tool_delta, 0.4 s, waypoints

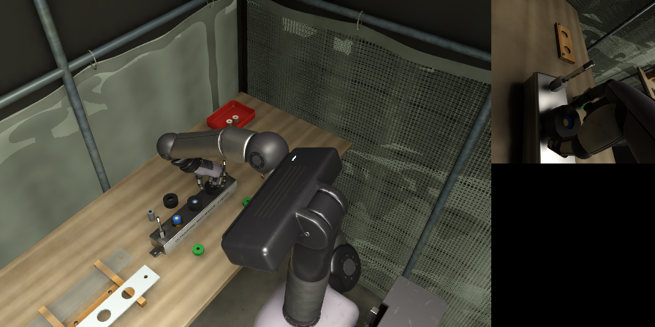R -101 913 828, 0 100 0, 99 0 15, 28, tips 12 11 104, 13 65 105, 5 38 53, -9 36 47. Base. Camera 977, -1 71 71, 100 1 0

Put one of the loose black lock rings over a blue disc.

R500500499500500381509t500494500i500507500m500500505r500499504 B500500500
